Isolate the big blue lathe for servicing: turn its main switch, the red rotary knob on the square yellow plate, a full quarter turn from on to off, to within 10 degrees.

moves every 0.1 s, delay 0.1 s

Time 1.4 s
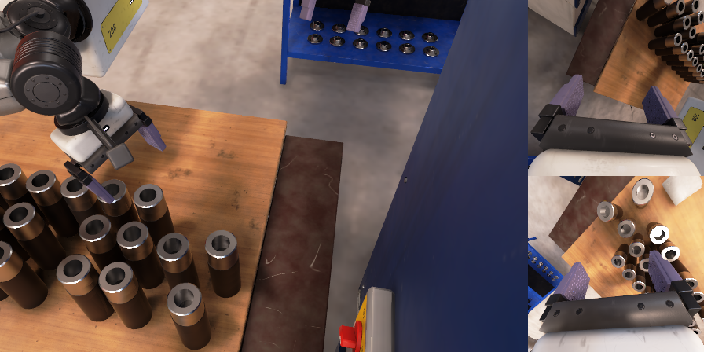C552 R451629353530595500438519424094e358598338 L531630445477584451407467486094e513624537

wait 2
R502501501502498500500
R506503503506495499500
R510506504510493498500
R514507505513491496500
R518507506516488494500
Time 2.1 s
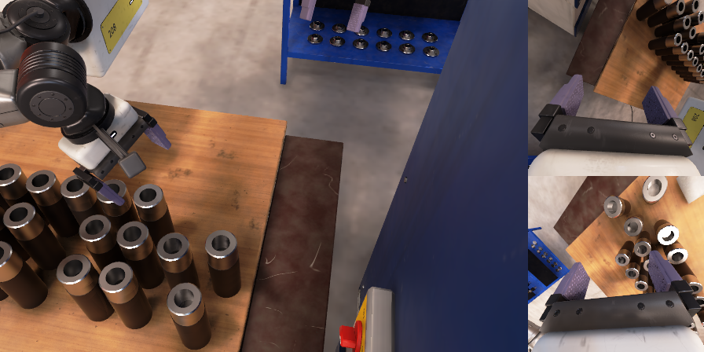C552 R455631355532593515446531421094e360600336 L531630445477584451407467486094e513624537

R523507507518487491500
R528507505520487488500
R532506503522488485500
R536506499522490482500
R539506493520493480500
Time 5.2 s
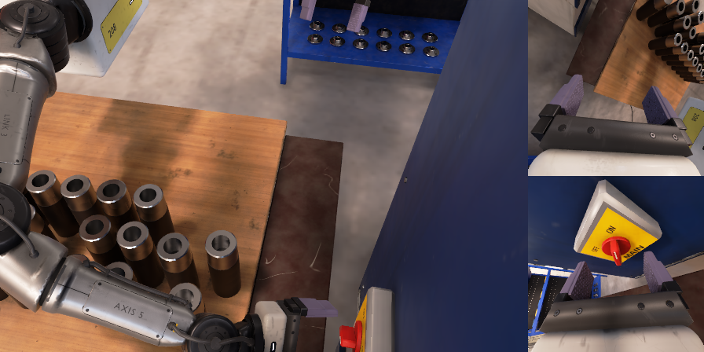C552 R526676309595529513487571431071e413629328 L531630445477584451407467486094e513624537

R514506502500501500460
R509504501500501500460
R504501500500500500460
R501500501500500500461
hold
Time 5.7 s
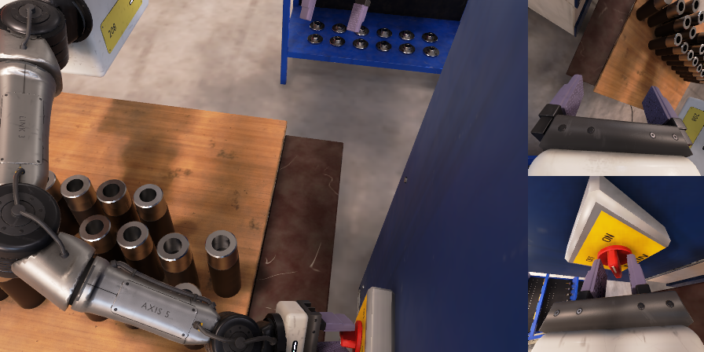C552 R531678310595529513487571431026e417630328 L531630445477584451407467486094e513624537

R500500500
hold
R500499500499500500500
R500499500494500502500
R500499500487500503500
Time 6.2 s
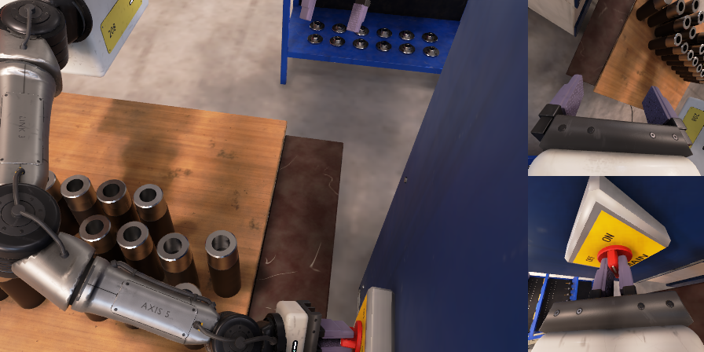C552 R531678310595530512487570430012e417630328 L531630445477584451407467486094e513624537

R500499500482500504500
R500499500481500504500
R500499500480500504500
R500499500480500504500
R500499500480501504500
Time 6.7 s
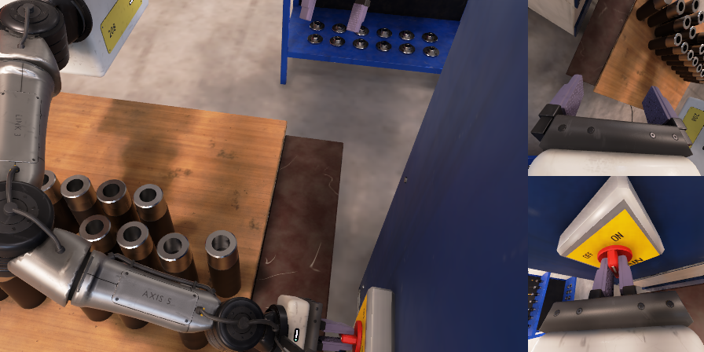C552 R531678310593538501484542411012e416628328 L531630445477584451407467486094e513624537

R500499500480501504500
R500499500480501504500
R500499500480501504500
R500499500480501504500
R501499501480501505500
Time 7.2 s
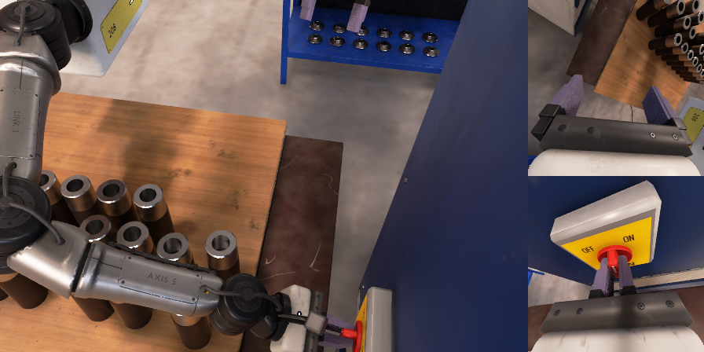C552 R531678310590541486482507402012e416625328 L531630445477584451407467486094e513624537

R501499501480501505500e502496501
R501499501480501504500
R500499501480501504500
R500499501480501504500
R501499501480501504500e507495501
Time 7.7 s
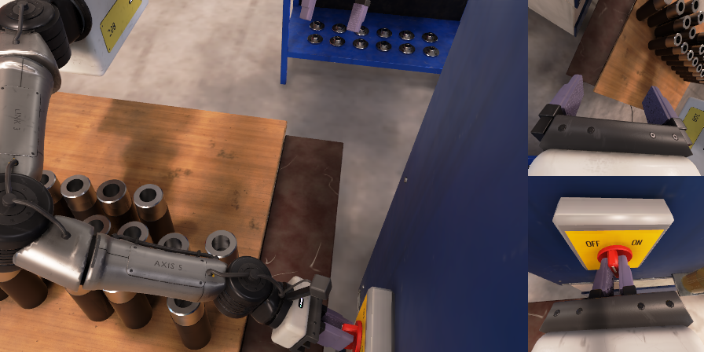C552 R531678310587540473482474405012e417625328 L531630445477584451407467486094e513623537

R501499501480501504500
R501499501479501504500
R501499501480501504500
R501499501482501504500
R501499501485501503500
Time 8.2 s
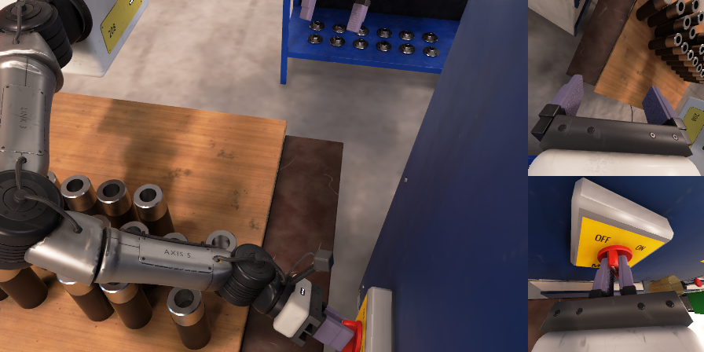C552 R531678310584533458486438423012e420624329 L531630445477584451407467486094e513624537

R501499501491501502500
hold
hold
R500499502500501500540
R499499502500501500540
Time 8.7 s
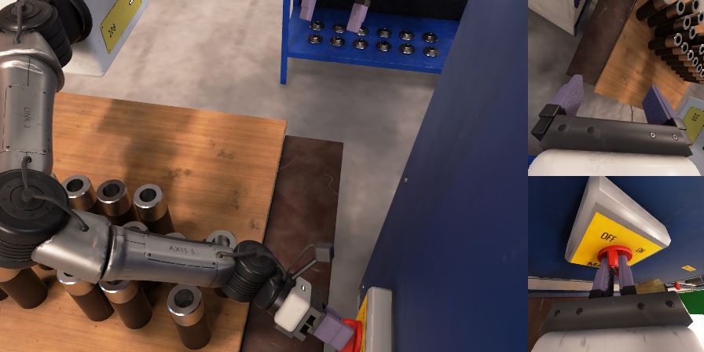C552 R531678310584530454487429430012e421624329 L531630445477584451407467486094e513624537

R495497505500501500540
R489494508500501500540
R478489514500501500540
R467481521500500499540
R496502501500500500500
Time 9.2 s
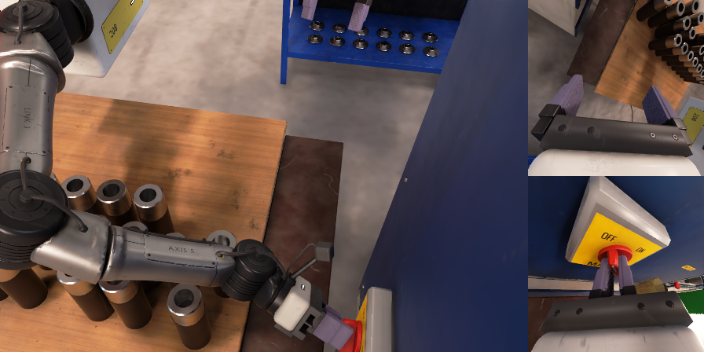C552 R531678310583531454487429430012e421624329 L531629445477584451407467486094e513624537

hold
R496502501500500500497
hold
hold
R501502500500500500538
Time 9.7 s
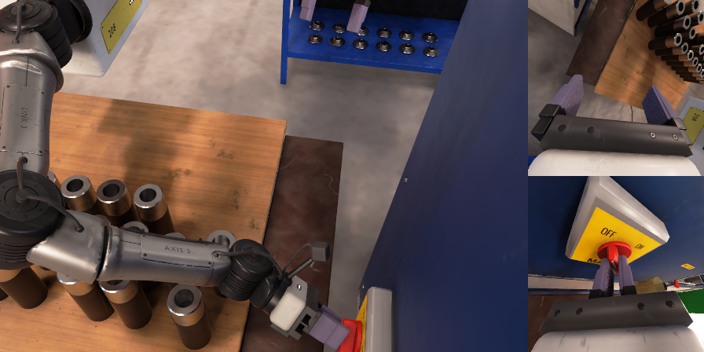C552 R529678310583530454487429431012e420624329 L531630445477584451407467486094e513624537

hold
hold
hold
hold
hold
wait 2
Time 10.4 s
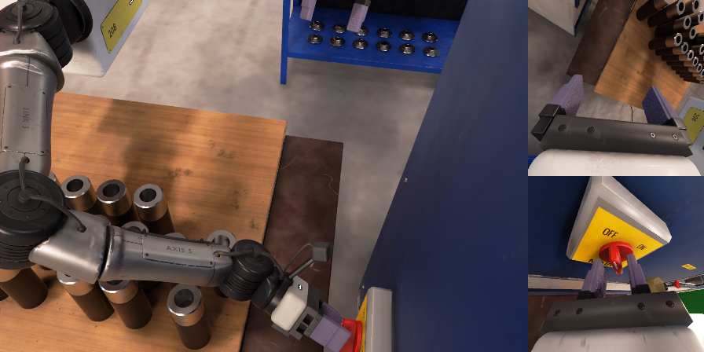C552 R530679310583530454487429431044e420624329 L531630445477584451407467486094e513624537

hold
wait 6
R501500501
hold
hold
hold
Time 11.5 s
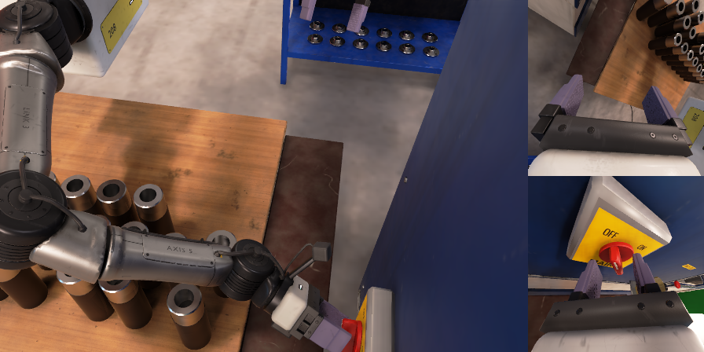C552 R530679310583530454487429431050e420624329 L531630445477584451407467486094e513624537

R489494506500500500540
R477487512500500500540
R466478517500500500540
R464471519500500500540
R471469516500500500535
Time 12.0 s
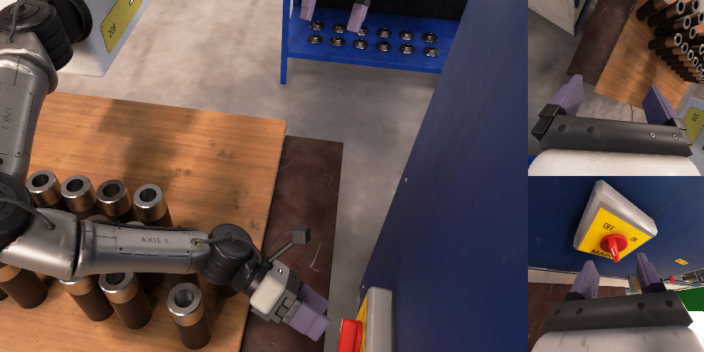C552 R518670317583530454487429431068e406622326 L531630445477584451407467486094e513624537

R480474511
R490484506
hold
hold
hold
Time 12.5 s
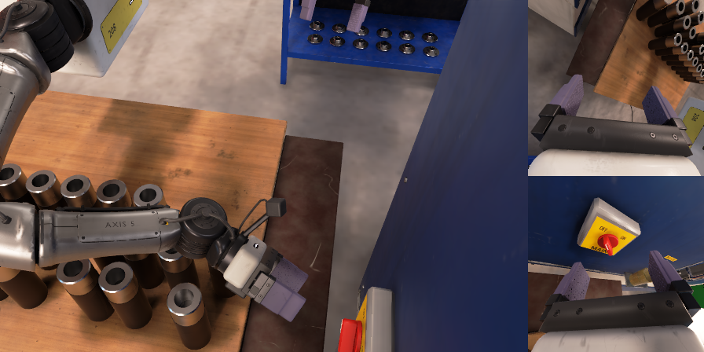C552 R513663320583531454487429431094e399621326 L531630445477584451407467486094e513624537

hold
hold
hold
hold
hold
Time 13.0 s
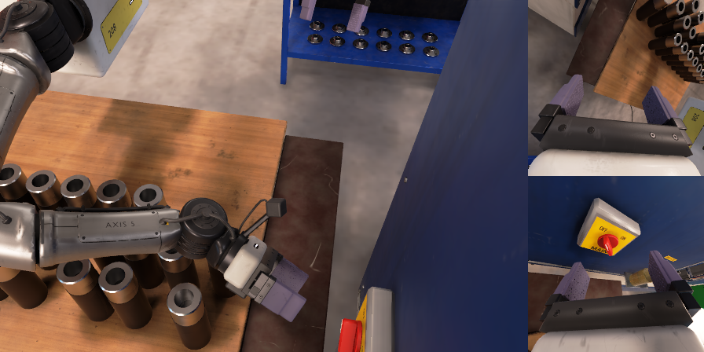C552 R513663320583530454487429431094e399621326 L531630445477584451407467486094e513624537

hold
hold
hold
hold
hold
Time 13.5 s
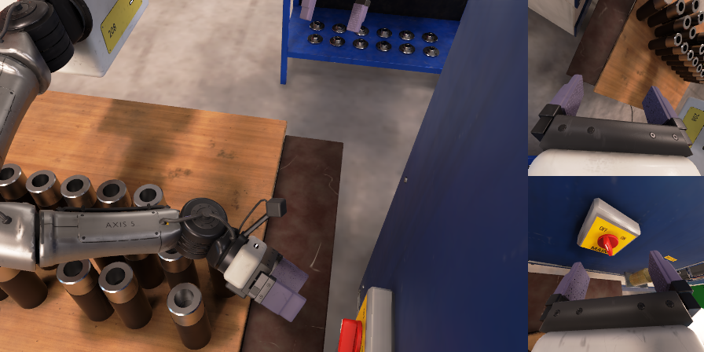C552 R513663320583530454487429431094e399621326 L531630445477584451407467486094e513624537

done
